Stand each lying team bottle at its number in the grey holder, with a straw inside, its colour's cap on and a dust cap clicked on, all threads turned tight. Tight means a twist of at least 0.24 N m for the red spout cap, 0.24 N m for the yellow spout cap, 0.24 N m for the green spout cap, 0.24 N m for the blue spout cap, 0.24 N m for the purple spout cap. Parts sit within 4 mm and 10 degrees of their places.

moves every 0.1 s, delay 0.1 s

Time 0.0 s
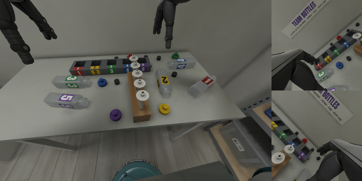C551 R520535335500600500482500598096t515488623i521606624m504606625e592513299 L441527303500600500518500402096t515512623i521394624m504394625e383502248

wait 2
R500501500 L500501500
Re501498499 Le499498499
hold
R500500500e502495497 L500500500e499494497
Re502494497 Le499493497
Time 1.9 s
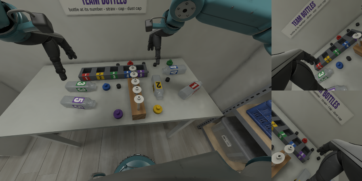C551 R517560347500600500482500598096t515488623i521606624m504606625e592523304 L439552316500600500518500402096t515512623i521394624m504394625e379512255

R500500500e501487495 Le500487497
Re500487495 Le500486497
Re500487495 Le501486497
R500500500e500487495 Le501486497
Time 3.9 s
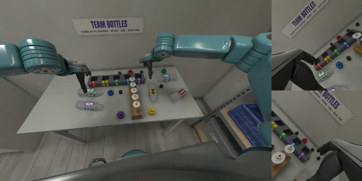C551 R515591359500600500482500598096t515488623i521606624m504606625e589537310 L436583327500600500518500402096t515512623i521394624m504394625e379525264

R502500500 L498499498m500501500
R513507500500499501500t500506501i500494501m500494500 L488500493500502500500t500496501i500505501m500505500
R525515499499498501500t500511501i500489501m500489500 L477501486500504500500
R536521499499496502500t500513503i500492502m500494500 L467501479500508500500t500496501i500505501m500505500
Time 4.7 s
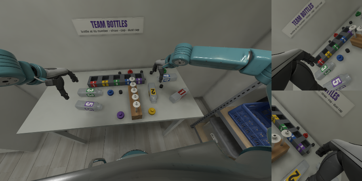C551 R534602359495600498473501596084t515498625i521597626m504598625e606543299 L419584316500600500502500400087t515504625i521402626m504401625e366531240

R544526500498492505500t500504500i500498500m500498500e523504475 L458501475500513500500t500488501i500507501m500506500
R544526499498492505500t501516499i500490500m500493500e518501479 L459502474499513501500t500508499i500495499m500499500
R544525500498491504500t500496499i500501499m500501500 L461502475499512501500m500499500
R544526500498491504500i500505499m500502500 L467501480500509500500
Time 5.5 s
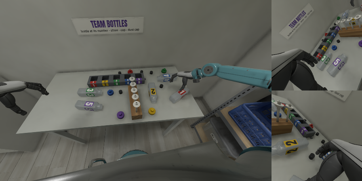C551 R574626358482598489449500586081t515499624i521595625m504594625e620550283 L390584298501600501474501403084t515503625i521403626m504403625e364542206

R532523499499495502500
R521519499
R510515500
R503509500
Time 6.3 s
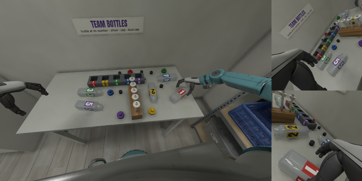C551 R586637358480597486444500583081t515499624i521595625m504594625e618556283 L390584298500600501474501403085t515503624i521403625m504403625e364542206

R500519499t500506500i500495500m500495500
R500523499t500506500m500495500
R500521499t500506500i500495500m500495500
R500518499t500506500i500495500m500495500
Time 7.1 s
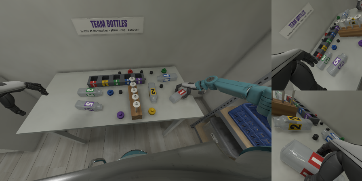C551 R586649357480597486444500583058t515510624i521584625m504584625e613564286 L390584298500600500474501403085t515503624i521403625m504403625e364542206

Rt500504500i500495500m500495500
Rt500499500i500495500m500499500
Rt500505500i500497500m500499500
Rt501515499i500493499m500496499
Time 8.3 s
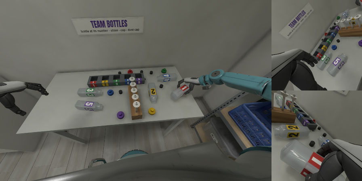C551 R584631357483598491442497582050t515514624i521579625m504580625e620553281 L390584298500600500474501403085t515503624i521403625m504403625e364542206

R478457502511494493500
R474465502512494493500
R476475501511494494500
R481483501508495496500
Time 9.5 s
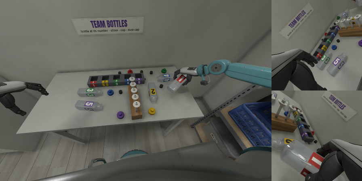C551 R572614359494599510433489573050t515514624i521579625m504580625e623546277 L390584298500600501474501403085t515503624i521403625m504403625e364542206

B518510512
B531516519
B542522525
B548526529
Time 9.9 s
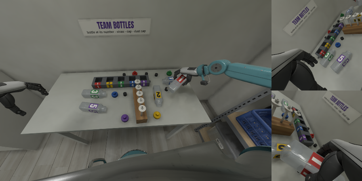C551 R572614359494599510433488573050t515514624i521579625m504580625e623546277 L390584298500600501474501403085t515503624i521403625m504403625e364542206

B550527531
B549526530
B545523527
B536519522
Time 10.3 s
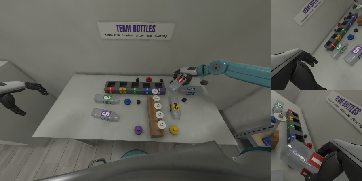C552 R572614359494599510433489573050t515514624i521579625m504580625e626546273 L390585298500600501474501403085t515503624i521403625m504403625e366542205

B525514516
B512507508
hold
hold
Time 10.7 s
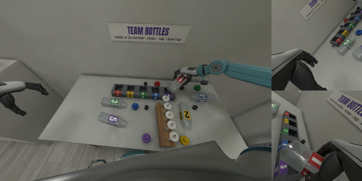C552 R572614359495599510433489573050t515514624i521579625m504580625e624546277 L390585298501600500474500403085t515503624i521403625m504403625e365541205

hold
hold
hold
hold
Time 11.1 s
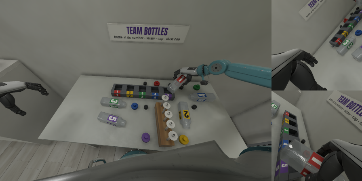C551 R572614359494599510433489573050t515514624i521579625m504580625e623546277 L390585298500600500474501403085t515503624i521403625m504403625e364542206

R498499500
R484498501501499499500
R469496503503498498500
R458495503507497496500
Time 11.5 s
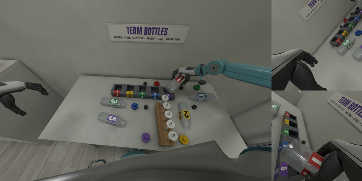C551 R565613359496599512432488572050t515514624i521579625m504580625e622546280 L390584298500600500474501403085t515503624i521403625m504403625e364542206

R452494503511495494500
R452494502513493493500
R454495502514493492500
R455495503515493491500
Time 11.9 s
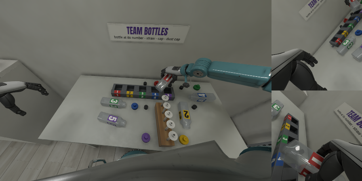C551 R548611361503596527425484564050t515514624i521579625m504580625e618548286 L390584298500600500474501403085t515503624i521403625m504403625e364542206

R456495503515493491500
R456495502515493492500
R456495502515493492500e474512522
R456495503515493492500
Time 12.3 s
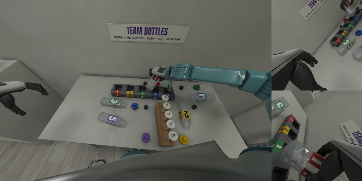C551 R527609363511586550416481551050t515514624i521579625m504580625e606556297 L390584298500600500474501403085t515503624i521403625m504403625e364542206

R456496503514492491500
R457497502514493491500
R457496502515493492500
R457496502515493492500t500525495i500485498e465510516
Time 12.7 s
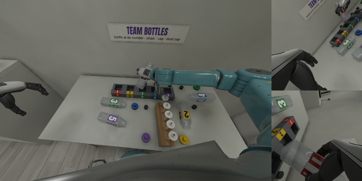C551 R508606365515571569409482537050t515514624i521579625m504580625e592561305 L390584298500600500474501403085t515503624i521403625m504403625e364542206

R457497503514492491500e463507515
R456496503514492491500e462507513
R457497503515493492500e462507511
R457498503515493492500
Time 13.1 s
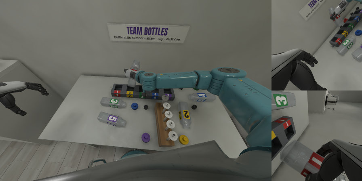C551 R489604366514552584404488524050t514514624i521579625m504580625e576564311 L390585298500600500474500403085t515503624i521403625m504403625e364542206

R457501503514493492500
R456505503514493492500
R457512503514493492500
R463521502511494493500e462513495
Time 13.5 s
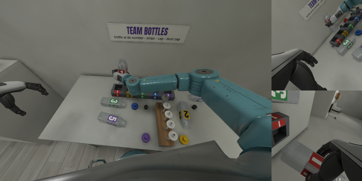C551 R472605368511534593401495513050t514514624i521579625m504580625e562567312 L390584298500600500474501403085t515503624i521403625m504403625e364542206

R471528502507495495500e467514492
R483531501504497498500e477516491
R493529500t502525495
R498518500
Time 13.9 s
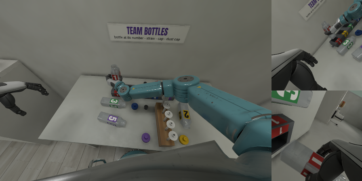C551 R461617369507524597400500508050t514514624i521579625m504580625e547575308 L390584298500600500474500403085t515503624i521403625m504403625e364542206

hold
hold
hold
R501504500499500500500
R501508500
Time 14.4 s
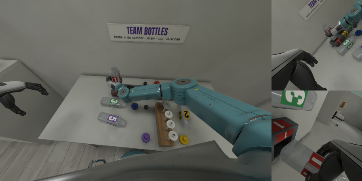C551 R461619369507524597400500507050t515514624i521579625m504580625e547576307 L390584298500600501474501403085t515503624i521403625m504403625e364542206

R500510500
R500512500
R500515500500501500500
R500517500
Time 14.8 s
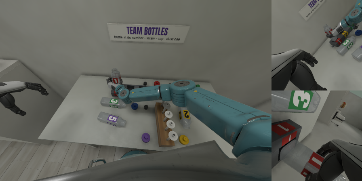C551 R461624369507525597400500508050t515514624i521579625m504580625e545579305 L390584298500600501474501403085t515503624i521403625m504403625e364542206

R500519499
R500518499
R501515500
R500511500
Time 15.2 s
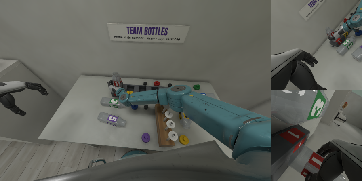C551 R461631369508525597400500508050t515514624i521579625m504580625e542583302 L390584298500600500474501403085t515503624i521403625m504403625e364542206

Rt503525495
hold
hold
Rt502519497i500488499m500493499
R500499500t501506500i500496500m500498500
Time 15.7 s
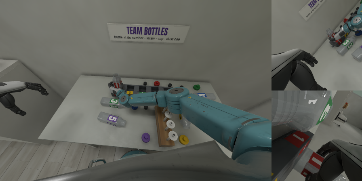C551 R461633369508525597400500508050t514514624i521579625m504580625e542584301 L390584298500600501474501403085t515503624i521403625m504403625e364542206

Rt500499500i500501500m500501500
Rt500499500i500501500m500501500
Rt500499500i500502500m500502500
R500499499t500498500i500502500m500502500
R500497489t500494500i500506500m500505500
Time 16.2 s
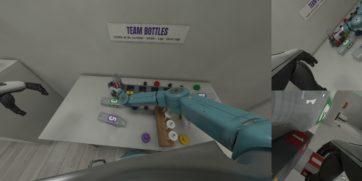C551 R461633368508525597400500508056t515511624i521582626m504582626e542584302 L390584298500600500474501403085t515503624i521403625m504403625e364542206

R499492479t500490500i500510500m500510500e509497504
R500483474499500500500t500488500i500511500m500512500
R503473475499500501500t501492500m500508500
R513466476496500503500
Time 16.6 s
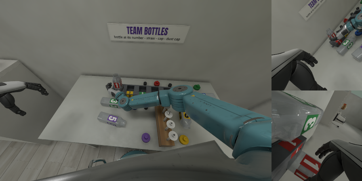C551 R462626358507526596400499508079t515500624i521594626m504594626e548582304 L390584298500600501474501403085t515503624i521403625m504403625e364542206

R523462478493500504500
R534464483491500506500e546481510
R542468490489500507500e552478507
R547474497489500508500e555478501
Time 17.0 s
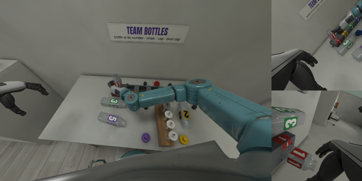C551 R475611351504539592401492508081t515498624i521594626m504595626e567574308 L390584298500600501474501403085t515503624i521403625m504403625e364542206

R550479502489500507500e555477496
R551483506489501506500
R552486508490501505500
R553489507492501505500
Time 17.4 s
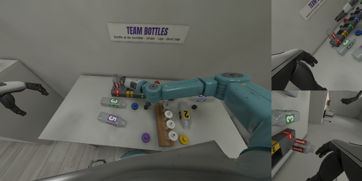C551 R497604352501553585402485510081t515498624i521594626m504595626e591565305 L390584298500600501474501403085t515503624i521403625m504403625e364542206

R553491505493501504500
R553493501494501503500e544476473
R553496497494501501500
R552499493495501500500
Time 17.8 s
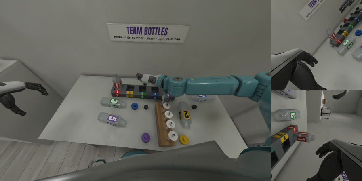C551 R519601352499561579403482513081t515498624i521594626m504595626e611555293 L390584298500600501474501403085t515503624i521403625m504403625e364542206

R551502489496501500500
R549505484497501499500
R547508480498501497500
R545511475499501496500
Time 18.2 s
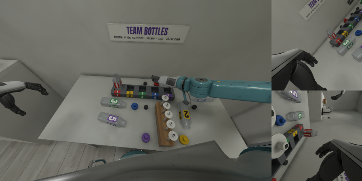C551 R541603346501565576402484515081t515498624i521594626m504595626e624549275 L390584298500600501474501403085t515503624i521403625m504403625e364542206

R542513472500501496500
R540515469501501495500
R538517468501501494500
R536520467502500493500
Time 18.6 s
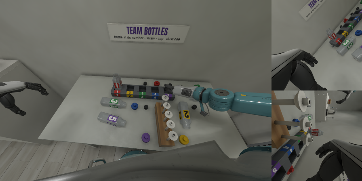C551 R559609333507564577402491516081t515498624i521594626m504595626e631542258 L390584298500600501474501403085t515503624i521403625m504403625e364542206

R535523467503500493500
R534526468503500494500
R532529470502500495500e502498481
R528534474501500496500
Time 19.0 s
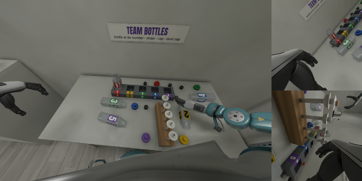C551 R574620319512560579401499516081t515498624i521594626m504595626e632539247 L390584298500600501474501403085t515503624i521403625m504403625e364542206

R523537479
R514536486
R506530493500499500500
R502517498
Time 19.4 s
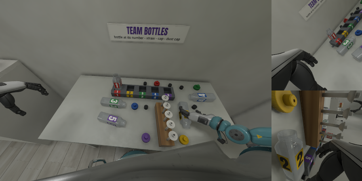C551 R581635313512559580401500515081t515498624i521594626m504595626e631543253 L390584298500600500474501403085t515503624i521403625m504403625e364542206

hold
hold
hold
R500510501t500503500i500498500m500498500
